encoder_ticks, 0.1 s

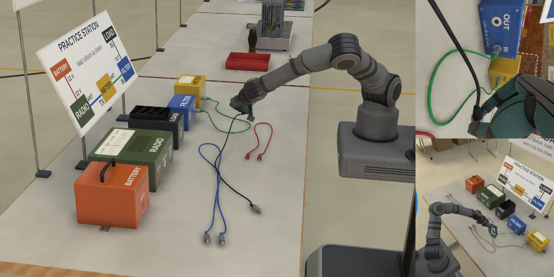R joints 123 -49 123 105 -29 36 45, 503 -78 73, -28 -67 -69, 92 -38 0, 3, tips 13 28 104, 13 50 105, 6 38 53. Torso joints 438. Base. Camera 302 1832 821, 16 -90 -41, -98 -17 1
3447,1488,3449,3247,1717,2456,2554,3,13,28,104,13,50,105,6,38,53,438,0,0,2048

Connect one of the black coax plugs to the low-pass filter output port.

3447,1488,3448,3246,1717,2457,2554,0,16,52,94,18,26,94,6,38,53,438,0,-22,2048
